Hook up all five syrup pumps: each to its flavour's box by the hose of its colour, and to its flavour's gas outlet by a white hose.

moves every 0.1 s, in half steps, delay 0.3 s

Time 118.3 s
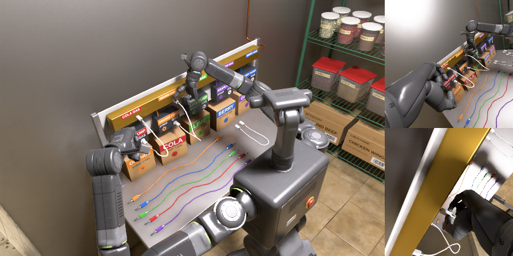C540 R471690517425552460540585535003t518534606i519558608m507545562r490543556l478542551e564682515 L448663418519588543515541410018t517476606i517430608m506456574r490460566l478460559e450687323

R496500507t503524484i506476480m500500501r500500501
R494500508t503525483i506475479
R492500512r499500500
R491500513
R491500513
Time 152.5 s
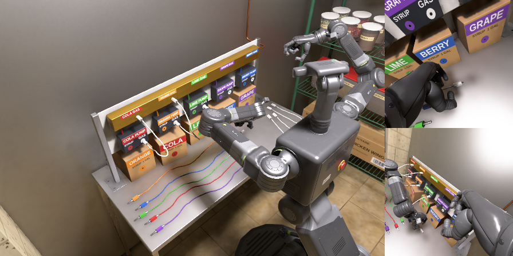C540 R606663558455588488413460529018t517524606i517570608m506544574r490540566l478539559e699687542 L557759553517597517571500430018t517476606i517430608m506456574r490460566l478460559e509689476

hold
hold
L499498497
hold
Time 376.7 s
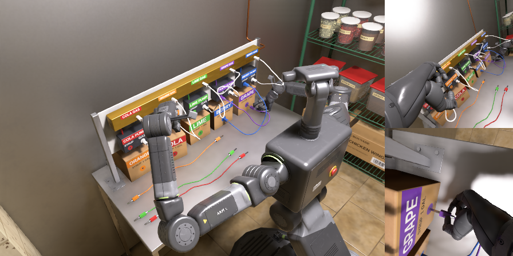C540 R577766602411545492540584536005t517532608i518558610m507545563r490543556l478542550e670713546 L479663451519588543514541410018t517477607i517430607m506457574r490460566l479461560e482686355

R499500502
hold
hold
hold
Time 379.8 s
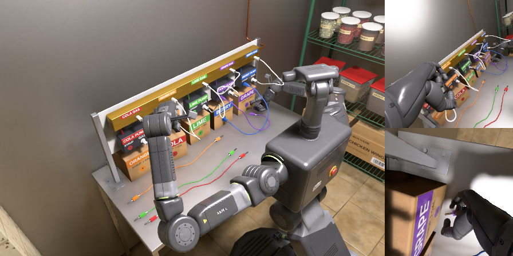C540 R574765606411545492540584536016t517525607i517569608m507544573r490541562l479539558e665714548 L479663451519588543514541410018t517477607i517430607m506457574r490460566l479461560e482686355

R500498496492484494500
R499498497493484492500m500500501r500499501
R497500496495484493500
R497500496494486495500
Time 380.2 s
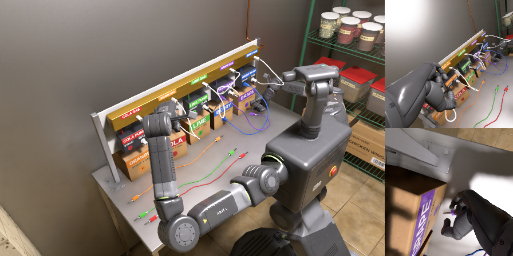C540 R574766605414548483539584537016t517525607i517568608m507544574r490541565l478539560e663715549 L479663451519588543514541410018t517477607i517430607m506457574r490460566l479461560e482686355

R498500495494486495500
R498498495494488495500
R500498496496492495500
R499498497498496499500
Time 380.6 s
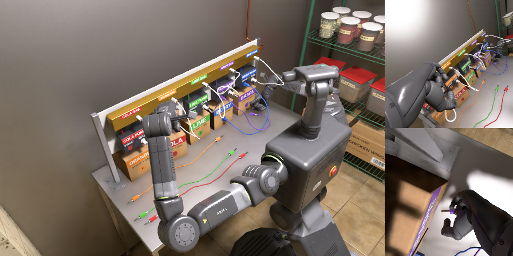C540 R573766603419550471539584537016t517525607i517568608m507544574r490540566l478539560e658715551 L479663451519588543514541410018t517477607i517430607m506457574r490460566l479461560e482686355

hold
hold
R504498497
R514498487t500498500i500502500
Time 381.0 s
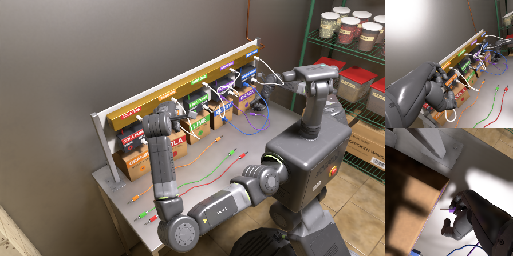C540 R573766602422551465539584537016t517525607i517568608m507544574r490540566l478539560e655715552 L479663451519588543514541410018t517477607i517430607m506457574r490460566l479461560e482686355

R527496473
R537496463
R542494458
R543492455
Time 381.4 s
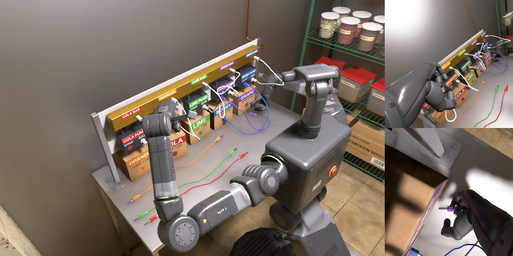C540 R575766601422552465539584537017t516524607i517569608m507544574r490540566l478539560e657715551 L479663451520588543514541410018t517477607i517430607m506457574r490460566l479461560e482686355

R547492452
R550494451
R552494448
R553492444
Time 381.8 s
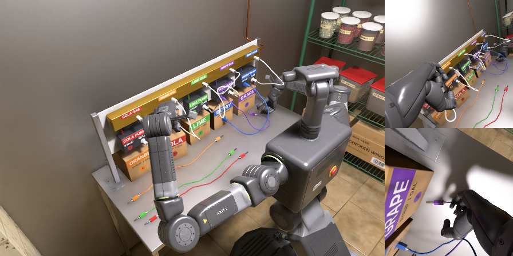C540 R584765592422552465539584537019t516524607i517570608m507544574r490540566l478539560e669712547 L479663451519588543514541410018t517477607i517430607m506457574r490460566l479461560e482686355

R558492440
R561490435504496497500
R560490436507494495500
R549490444515488488500
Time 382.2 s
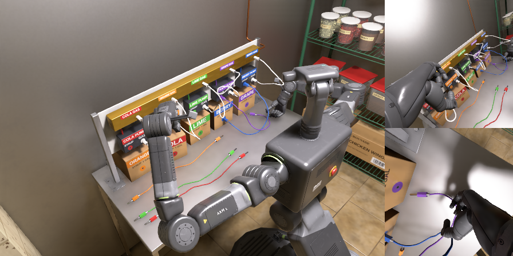C540 R595763580422552465539584537019t516524607i517570608m507544574r490540566l478539560e682705540 L479663451519588543514541410018t517477607i517430607m506457574r490460566l479461560e482686355

R534490459524482483500
R522492471529480483500
R515494479529480483500
R511494483528480481500
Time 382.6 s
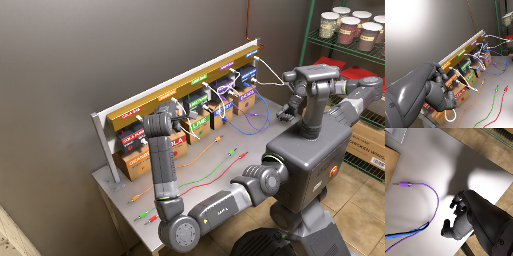C540 R607762568427559465541578546019t516524607i517570608m507544574r490540566l478539560e693692531 L479663451519588543514541410018t517477607i517430607m506457574r490460566l479461560e482686355

R506494488530480482500
R503494490530482482500
R500496491530482482500
R497496492530480482500
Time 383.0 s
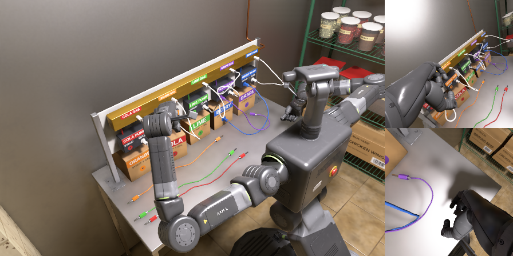C540 R611761563441575470542560568019t516524607i517570608m507544574r490540566l478539560e696687527 L479663451519588543514541410018t517477607i517430607m506457574r490460566l479461560e482686355

R496498494530480482500
R495498497529482483500
R493498501529482483500
R489500503530480482500
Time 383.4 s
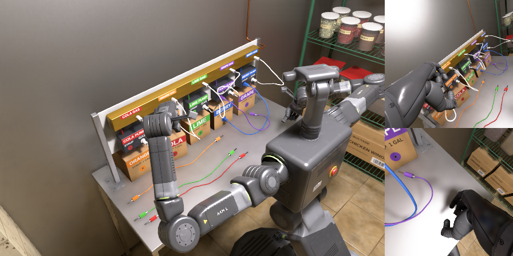C540 R611761562455587481538538584019t516524607i517570608m507544574r490540566l478539560e696687528 L479663451519588543514541410018t517477607i517430607m506457574r490460566l479461560e482686355

R483502507528480481500
R472504519526482484500
R458504534523486487500
R440508555514492491500e447568542
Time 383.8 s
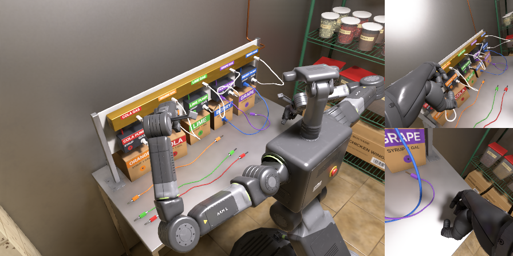C540 R610761562468595495529514595019t516524607i517570608m507544574r490540566l478539560e694690530 L479663451519588543514541410018t517477607i517430607m506457574r490460566l479461560e482686355

R428510571e436566546
R428510573e434556540
R436510568e438548533
R444510561e443538527
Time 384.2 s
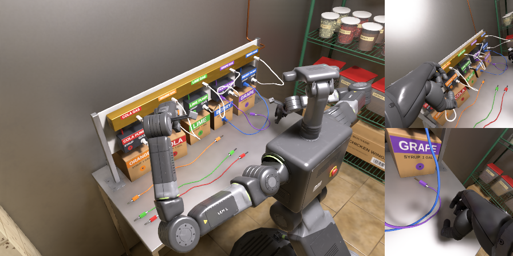C540 R601762571476597505521500598019t516524607i517570608m507544574r490540566l478539560e687702537 L479663451519588543514541410018t517477607i517430607m506457574r490460566l479461560e482686355

R449508555
R454506550
R458506546
R464504540
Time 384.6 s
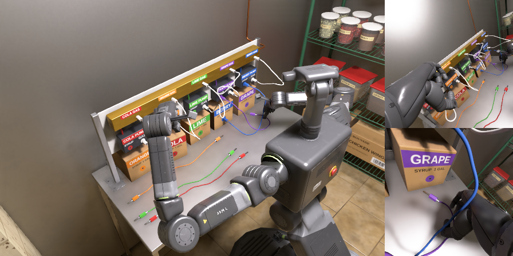C540 R588765585476597505521500598019t516523607i517570608m507544574r490540566l478539560e673712544 L479663451519588543514541410018t517477607i517430607m506457574r490460566l479461560e482686355

R473504531
R484502519
hold
hold
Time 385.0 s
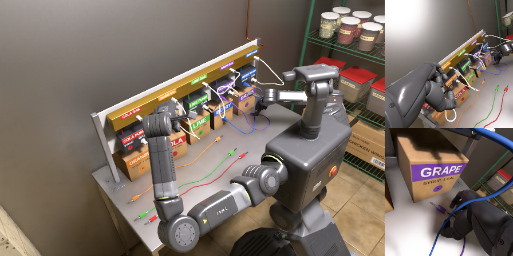C540 R579766594476597505521500598019t516523607i517570608m507544574r490540566l478539560e664717548 L479663451519588543514541410018t517477607i517430607m506457574r490460566l479461560e482686355

hold
hold
R504506506500504500500
R507514513500510500500
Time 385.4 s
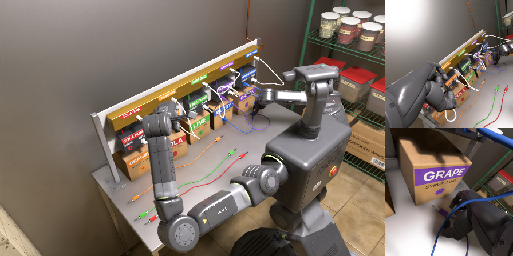C540 R578766595476597505521500598019t516523607i517570608m507544574r490540566l478539560e661718548 L479663451519588543514541410018t517477607i517430607m506457574r490460566l479461560e482686355

R506520514500514500500
R503524511500514500500
R503530508500512500500
R499534506500508500500
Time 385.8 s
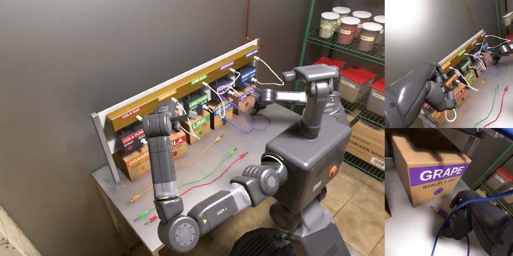C540 R579768597476597506525500597019t516523607i517570608m507544574r490540566l478539560e661719548 L479663451519588543514541410018t517477607i517430607m506457574r490460566l479461560e482686355

R498532504
R499524502
hold
R500504500
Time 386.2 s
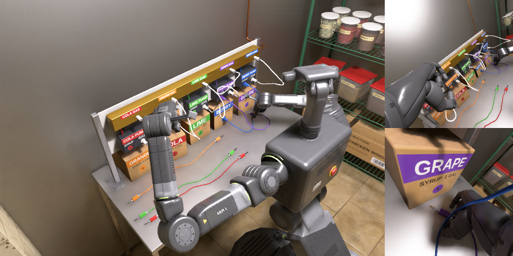C540 R579775599477597508532500595019t516523607i517570608m507544574r490540566l478539560e658722548 L479663451519588543514541410018t517477607i517430607m506457574r490460566l479461560e482686355

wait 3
Rt501505500i500495500
hold
Ri501495500
Ri501495500
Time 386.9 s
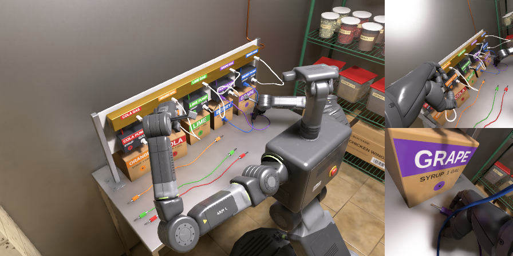C540 R579777599477597508533500595019t516523607i517570608m507544574r490540566l478539560e657724548 L479663451519588543514541410018t517477607i517430607m506457574r490460566l479461560e482686355

Rt500502500i501495500
Rt500502500i500495500
Rt500503500i500495500
Rt500504500i500495500
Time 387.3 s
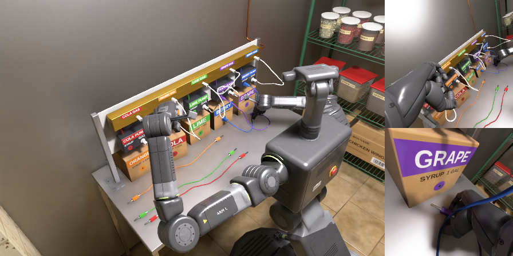C540 R579777599477597508533500595011t517528607i518564608m507544574r490540566l478539560e657724548 L479663451519588543514541410018t517477607i517430607m506457574r490460566l479461560e482686355

Rt500500499i500499499
Rt501503498i501496498m500500499r500500499l501500499
Rt501506497i501493497m500500497r500500497l501500497
Rt501507497i501493497
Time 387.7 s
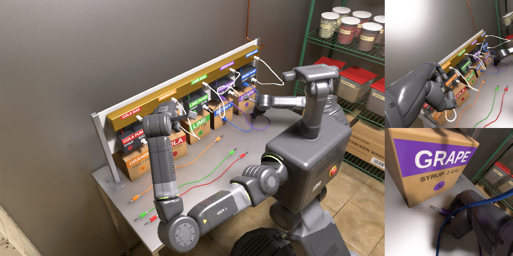C540 R579777599477597508533500595006t517531607i518559609m507544574r490540566l478539560e657724548 L479663451519588543514541410018t517477607i517430607m506457574r490460566l479461560e482686355

Rt500507497m500500497r500500497l501500497
Ri501493497m500500497r500500497l501500497
R500500500m500500497r500500497
R500504500m500500497r500500497l500500498
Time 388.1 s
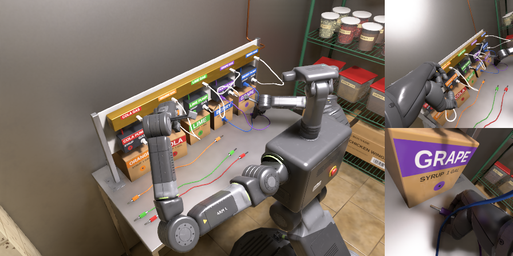C540 R579777599477597508533500595004t518532607i518558608m507544572r490540563l479539557e657724548 L479663451519588543514541410018t517477607i517430607m506457574r490460566l479461560e482686355

R500506500i501492496m500500497r500501497l500500498
R500510500
Rm500500497r500501498l500501498
hold
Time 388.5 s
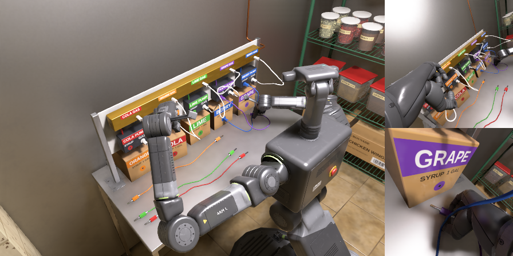C540 R579778599477597508533500595004t518532607i518558608m507544568r490540560l479539554e657724548 L479663451519588543514541410018t517477607i517430607m506457574r490460566l479461560e482686355

Rm500500497r499501499
R502508501
Rm500501498r500501499l500501499
Rt501508497i502491496m500501500r500502499
Rt501513494i503486493l500501500
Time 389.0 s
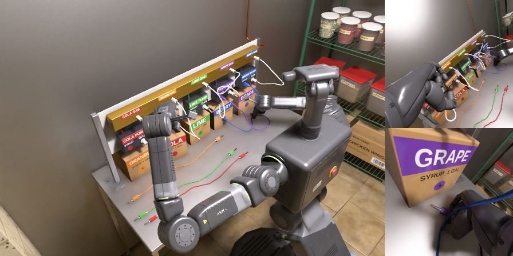C540 R578778599476597509533500595004t518533606i518558608m507544564r490541557l479540552e657724548 L479663451519588543514541410018t517477607i517430607m506457574r490460566l479461560e482686355

Rt501515492i503484491
hold
Rt501515492
Rl500500499
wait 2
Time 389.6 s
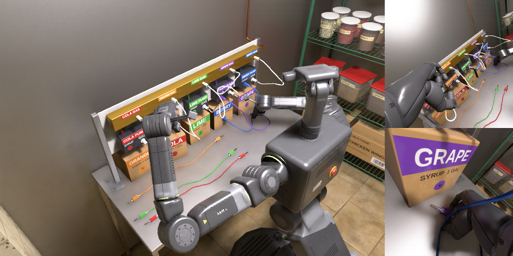C540 R579778599476597508532500595003t518533606i519558608m507545563r490543556l478542552e657724548 L479663451519588543514541410018t517477607i517430607m506457574r490460566l479461560e482686355

R513498489e513488500
R525488473
R536482460
R543482452
R550484447
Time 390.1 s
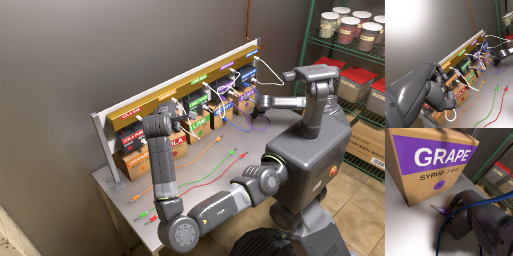C540 R579778598477597508532500595004t518533606i519558608m507545563r490543556l478541551e658723548 L479663451519588543514541410018t517477607i517430607m506457574r490460566l479461560e482686355

R554486442
R560486436
R564488432498500499500
R570488430495502502500
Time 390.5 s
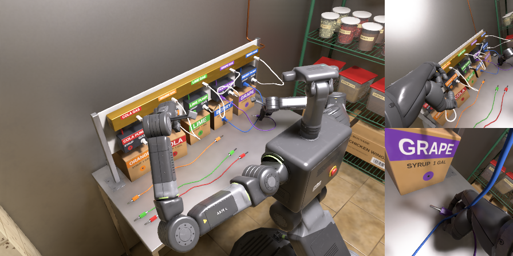C540 R588774588477597509533500595003t517533606i519558608m507545563r490543556l478541551e668719545 L479663451519588543514541410018t517477607i517430607m506457574r490460566l479461560e482686355

R568488434488506505500
R558490449480510512500
R542494467473514518500
R529496483469516520500
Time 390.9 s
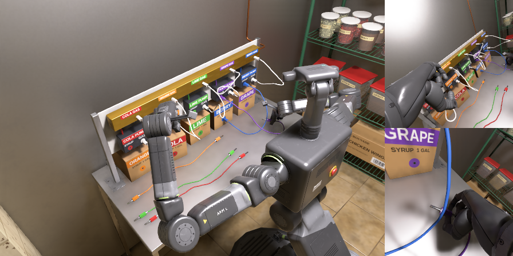C540 R601772574476597508533501594003t517533606i519558608m507545563r490543556l478541551e682710539 L479663451519588543514541410018t517477607i517430607m506457574r490460566l479461560e482686355

R521496490469516520500
R516496495469516520500
R515498497469516520500
R512498499469516520500
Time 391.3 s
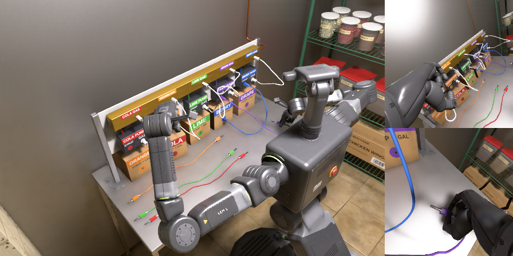C540 R611770565465594494540520589003t517533606i519558608m507545563r490543556l478541551e691697533 L479663451519588543514541410018t517477607i517430607m506457574r490460566l479461560e482686355

R511498501469516520500
R507498504469516520500
R506498505470516518500
R503498508469516520500
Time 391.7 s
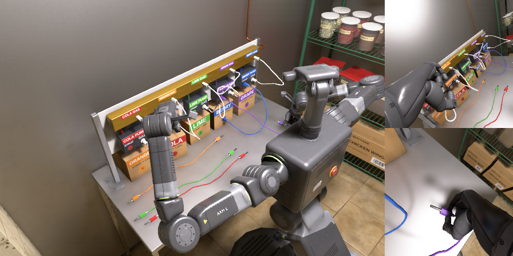C540 R613770563450584480546545577003t517533606i519558608m507545563r490543556l478541551e695689529 L479663451519588543514541410018t517477607i517430607m506457574r490460566l479461560e482686355

R499498511469516520500
R494498515469516520500
R487498520470516518500
R468498540478512516500
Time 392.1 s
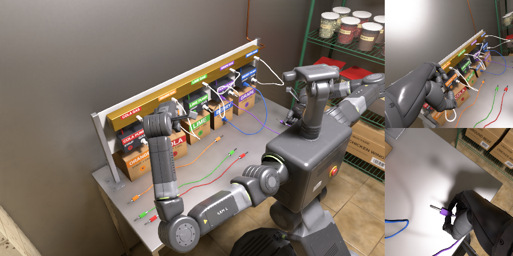C540 R614769564436571469545567559003t517533606i519558608m507545563r490543556l478541551e696686528 L479663451519588543514541410018t517477607i517430607m506457574r490460566l479461560e482686355

R447494560486508509500
R429494572494504504500
R421496574e435574552
R425498567
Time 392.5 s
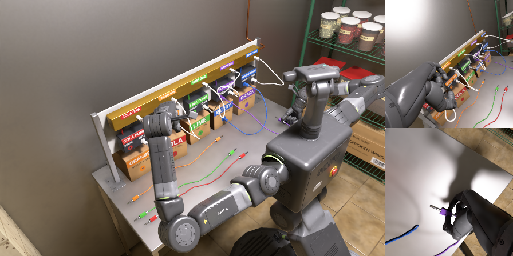C540 R612768567425556465542581541003t517533606i519558608m507545563r490543556l478541551e694691530 L479663451519588543514541410018t517477607i517430607m506457574r490460566l479461560e482686355

R430498558
R437500548
R440500541
R451500533
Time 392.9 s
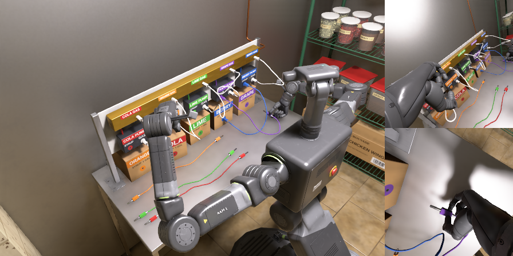C540 R596767584422552464540584536003t517533606i519558608m507545563r490543556l478541551e682706540 L479663451519588543514541410018t517477607i517430607m506457574r490460566l479461560e482686355

R463500524
R479498514
hold
hold
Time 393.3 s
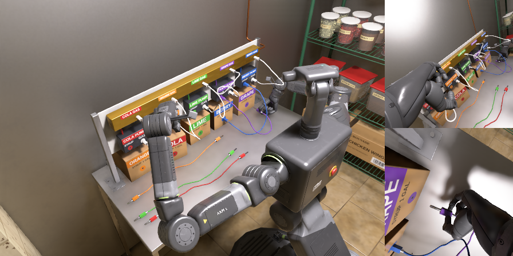C540 R583767592423552464540584536003t517533606i519558608m507545563r490543556l478541551e669713547 L479663451519588543514541410018t517477607i517430607m506457574r490460566l479461560e482686355

hold
hold
R493498510496502498500
R485496517491504495500
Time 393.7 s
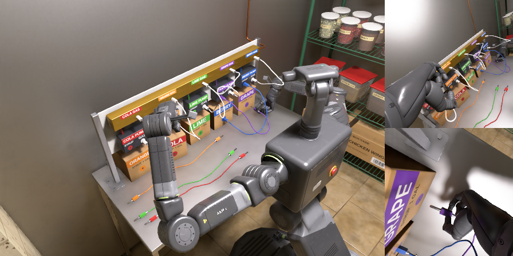C540 R581767594423552464540584536003t517533606i519558608m507545563r490543556l478541551e666714548 L479663451519588543514541410018t517477607i517430607m506457574r490460566l479461560e482686355

R481496519492506494500
R485498517494504495500
R489496512
R491498509498502499500
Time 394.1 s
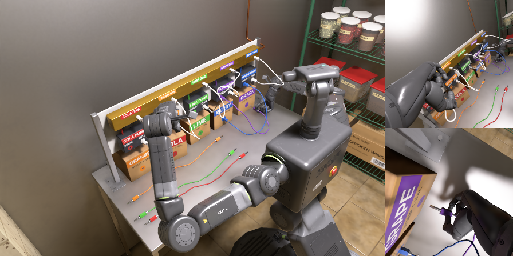C540 R580767595423552464541584535003t517533606i519558608m507545563r490543556l478541551e662715549 L479663451519588543514541410018t517477607i517430607m506457574r490460566l479461560e482686355

R494498508
R495498506
R495498506
R494498508
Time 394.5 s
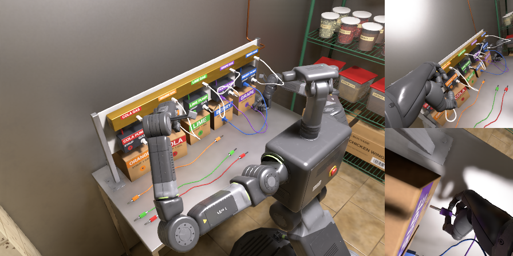C540 R577767599423553464544584530003t517533606i519558608m507545563r490543556l478541551e657715551 L479663451519588543514541410018t517477607i517430607m506457574r490460566l479461560e482686355

R495500506
R495498506
hold
hold
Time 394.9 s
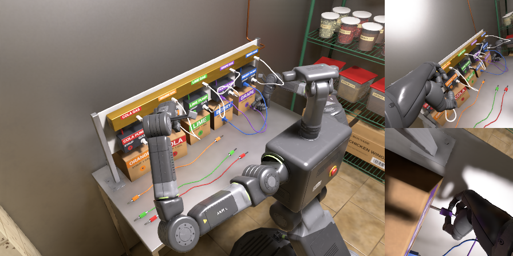C540 R575767600423553464545584530003t517533606i519558608m507545563r490543556l478541551e655716551 L479663451519588543514541410018t517477607i517430607m506457574r490460566l479461560e482686355

hold
hold
hold
hold
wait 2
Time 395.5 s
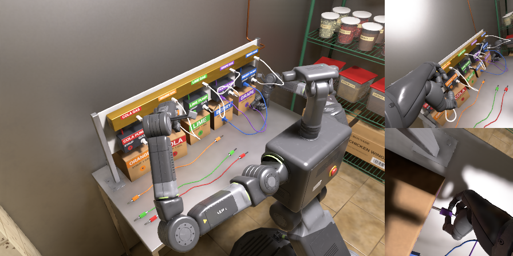C540 R575767601423553464545584530003t517533606i519558608m507545563r490543556l478541551e654716552 L479663451519588543514541410018t517477607i517430607m506457574r490460566l479461560e482686355

R496494503t504522486i504477484l501500501
R492494507t504527482i505474480
R488494510t505527481i506474479
R489496512
R486494513m500500499
R486494515
R485494517
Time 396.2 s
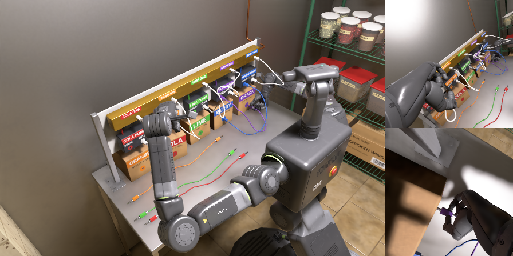C540 R574766602423553464545584530003t517534606i518558608m507545563r490543556l478541551e652716552 L479663451519588543514541410018t517477607i517430607m506457574r490460566l479461560e482686355

R485494517
R482492518
R480492521
hold
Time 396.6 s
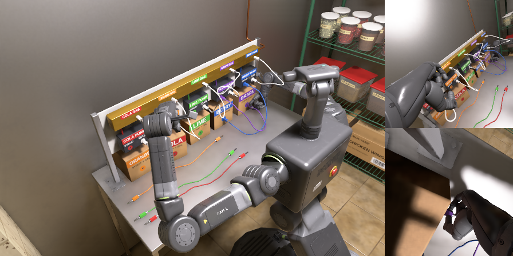C540 R572766604424553464545584529002t516535606i518558608m507545562r490543556l478541551e649716553 L479663451519588543514541410018t517477607i517430607m506457574r490460566l479461560e482686355

R482492518
hold
hold
hold
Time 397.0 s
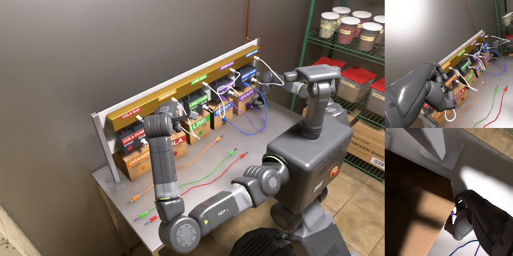C540 R572766605424554464546584529002t515535606i518559608m507545562r490543556l478541551e646716553 L479663451519588543514541410018t517477607i517430607m506457574r490460566l479461560e482686355

R488492510
R484492514
R483494516
R480494517
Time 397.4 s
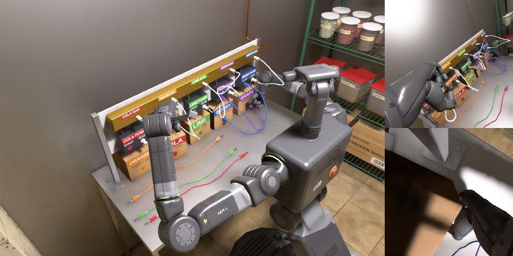C540 R570766606424554464545584529002t515535606i518559608m507545562r490543556l478541551e645716554 L479663451519588543514541410018t517477607i517430607m506457574r490460566l479461560e482686355

hold
hold
hold
R492494507
